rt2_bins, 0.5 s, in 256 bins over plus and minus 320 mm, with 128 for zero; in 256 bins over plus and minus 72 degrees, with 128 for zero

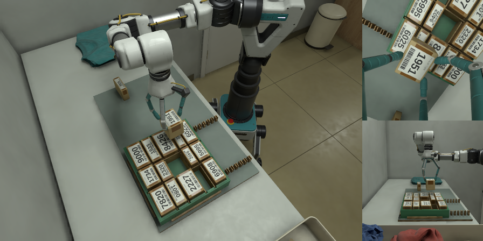R 516 -375 184, 6 4 -100, 58 -82 0, 61, tips 0 -49 199, 25 18 199, -26 18 199. Base. Camera 999 -275 875, -57 -6 -82, -9 100 -1

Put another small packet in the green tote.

0 160 136 122 129 126 127 187 128 128 128 128 128 128 128 128 128 128 128 128
